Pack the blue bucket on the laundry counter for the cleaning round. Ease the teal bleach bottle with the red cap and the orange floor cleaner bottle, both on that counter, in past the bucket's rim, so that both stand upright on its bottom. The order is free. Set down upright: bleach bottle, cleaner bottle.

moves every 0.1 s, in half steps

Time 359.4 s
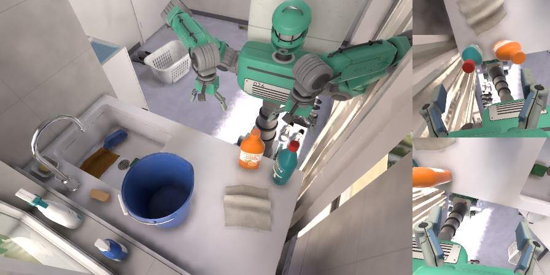C554 R495660407500600500410500544116e467609487 L562647367500600500410500544116e641603399

R503498501 L503498501
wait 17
R522496495496500502468 L507490492
R542498485495498502500 L511482482
R569498473489496505500 L517472466
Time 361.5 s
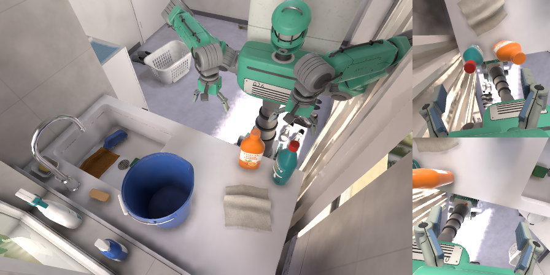C554 R498660406499600498410500543116e469608486 L563646366500600500410500544116e641603399

R586500463485496507500e545484464 L521464455
R599500457481494506500e553482463 L525458445
R601500456479494507500e559482465 L526454442
R602498458477494508500e565480468 L523456444
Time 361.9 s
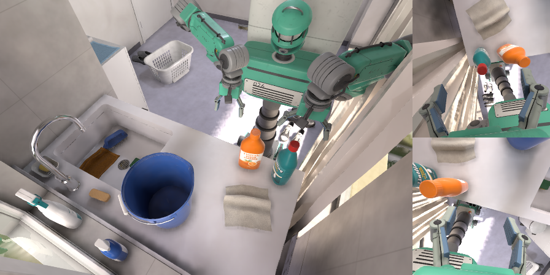C554 R517660398494599487408500540084e480604480 L567638355500600501410500544116e639606396

R604498457476492509500e570482470 L522460451
R602500458473492508500e573484471 L516468462
R602500458473492508500e578486473 L513478475
R599500457473492508500e581488474 L506488489
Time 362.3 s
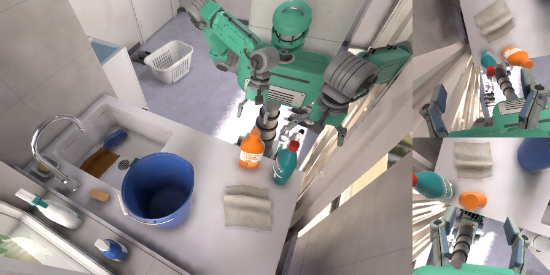C554 R535661389490595471407501536084e495600474 L570632346500600501410499544116e634608394

R599498457474492510500e584494473 L504494498
R602500458476494509500e589498473
R599498457476494506500e591504474
R596498459478494505500e576514465
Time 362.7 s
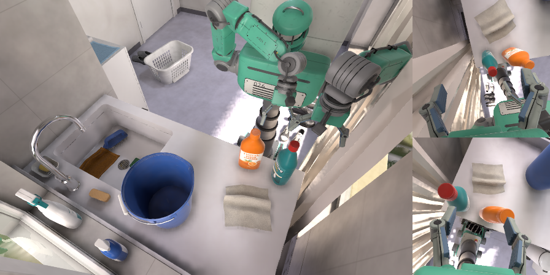C554 R558662379485587453405500531084e514599470 L571631345500600500410500544116e634608393

R590498461481494506500e560524457
R572500470486496504500e541526455
R550500479490496502500e523522463
R523498492494498501500e507514477
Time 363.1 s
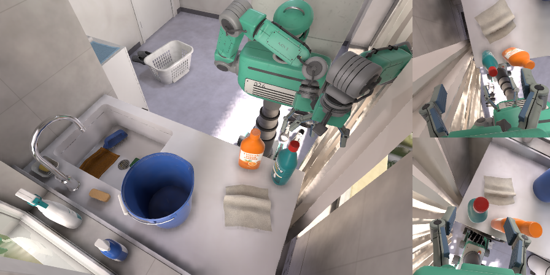C554 R574662372483582445404499528084e524603462 L571631345500600500410500544116e634608393

hold
hold
hold
R499496503
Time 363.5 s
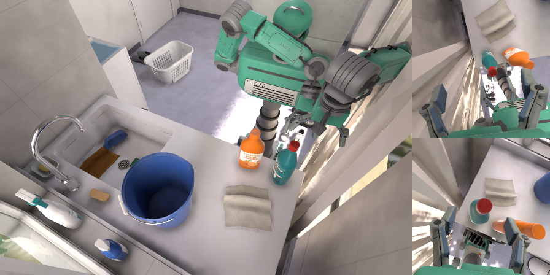C554 R575662371484581444404500527084e524604461 L571631345500600500410500544116e633608393

hold
L500496504
L499494507
hold
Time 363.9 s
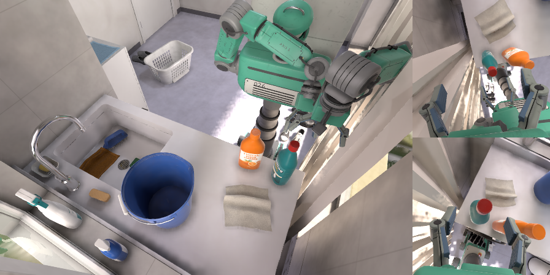C554 R575662371484581444404500527084e524604461 L571631345500600500410500544116e634608394

hold
hold
hold
hold
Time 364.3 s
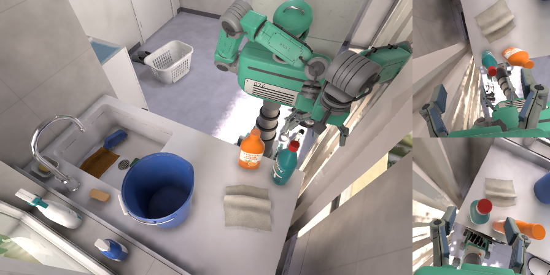C554 R575662371484581444404500527084e524604461 L571631345500600500410500544116e633608394

hold
hold
hold
hold
hold
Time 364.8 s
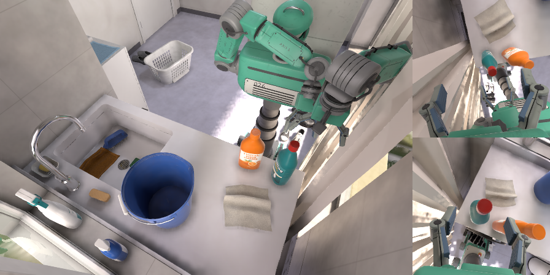C554 R575662371484581444404500527084e524604461 L571631345500600500410500544116e633608394

hold
hold
hold
hold
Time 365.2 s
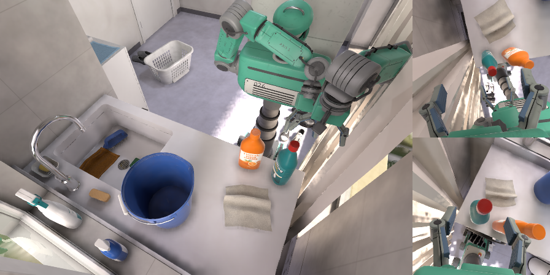C554 R575662371484581444404500527084e524604461 L571631345500600500410500544116e634608394

hold
R495512494
R490528483
R488544473
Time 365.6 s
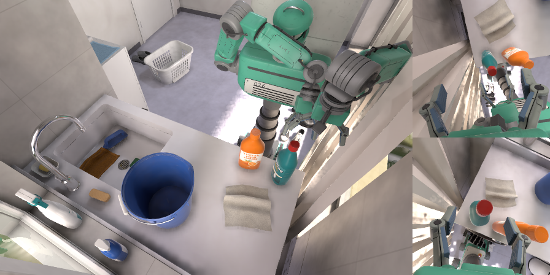C554 R574665369484581444404500527084e524605459 L571631346500600500410500544116e633608394

R486546469
R488540475
R492528482
R495514494
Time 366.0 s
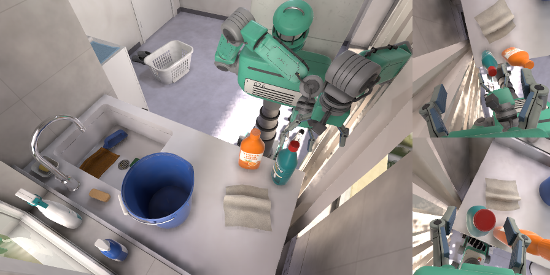C554 R572674363484581444404500527084e525608455 L571631345500600500410500544116e634608394

hold
R497496503
R499496503500500500460e494508492
R499498503500500500460
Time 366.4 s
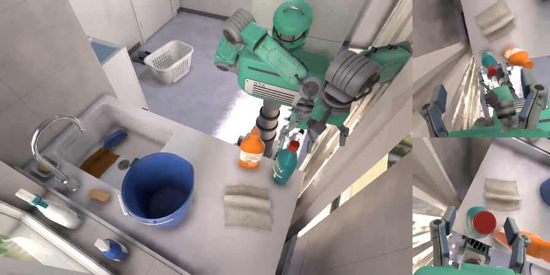C554 R572674363484581444404500527084e525609454 L571631346500600500410500544116e633608394

R499498503500500500460
hold
R500496504500500500460
R500496504500500500460
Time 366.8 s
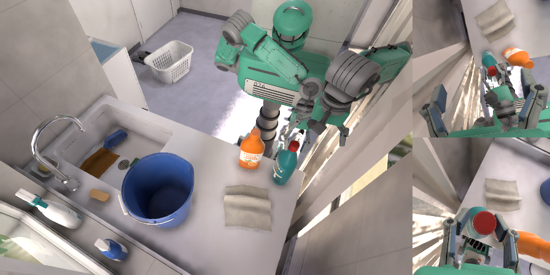C554 R572674363484581444404499527043e525609454 L571631345500600500410500544116e633608394

R499496503499500498460
R499498503499500498466
hold
hold
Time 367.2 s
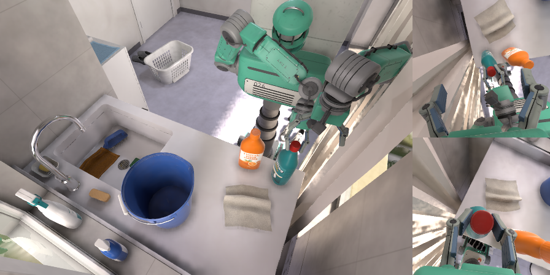C554 R572674363484581444404500527033e524609454 L571631346500600500410500544116e633608394

hold
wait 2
R499494503 L499494503
R499488503e499494494 L499486503e496494495
R499476503e499482494 L500476504e498482495
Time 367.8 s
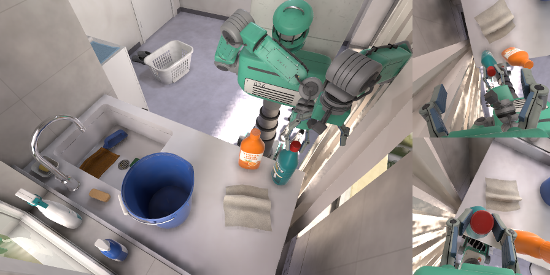C554 R572674363484581444404500527033e525608454 L571630345500600500410500544116e633608394

R500458504e500468496 L500464504e498468496
R499446507498500501500e499460498 L499454507e496462495
R499432507e500454500 L499444507e492458497
R498430505e499456498 L499440507e488460497
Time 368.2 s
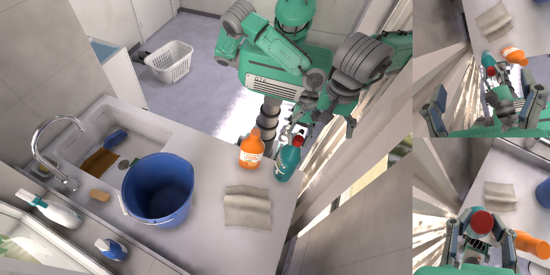C554 R572664363484581444404500527033e525600454 L571620345500600500410500544116e633599394

R498436505e499458498 L498446505e489462496
R499448507e500460496 L498452505e493462494
R501450506e502460495 L500456504e496460495
R500448504e502460495 L500454504e496460495
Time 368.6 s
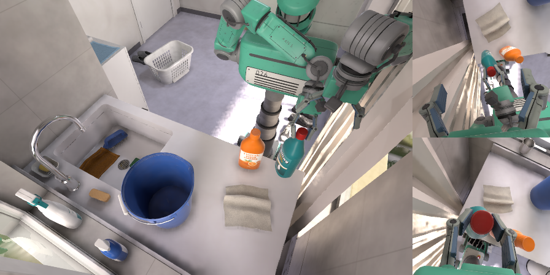C554 R572655363484581444404500527033e524591455 L571612345500600500410500544116e632590394

R500452504e502460495 L500454504e498460495
R498450505e499460494 L498454505e498460495
R499450507e499460494 L498452505e496460495
R499446507e500460496 L499452507e496460495
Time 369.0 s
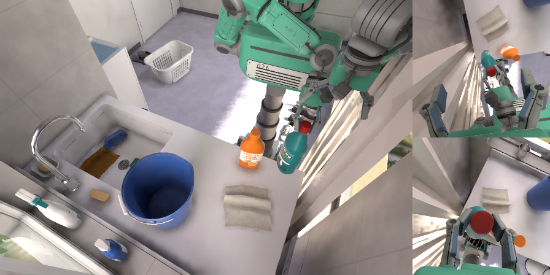C554 R572645363484581444404500527033e524581454 L571601345500600500410500544116e632581394

R499448507e502460495 L499452507e496462495
R500448504e502460495 L501454506e496462495
R500448504e502460495 L500452504e493462494
R500448504e500460496 L500452504e495462494
